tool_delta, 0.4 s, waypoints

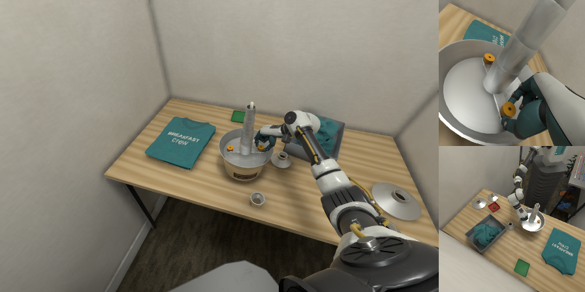R 184 605 578, -17 98 0, -75 -13 65, 11, tips 15 28 124, 16 66 125, 7 43 72, -10 40 64, -21 39 57. Base. Head -23 46. Camera 751, 0 72 69, 100 0 0

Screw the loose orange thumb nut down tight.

R501499499488498575489t503519494i502484495m500500495r500500497l501500497 B500500500 E505500
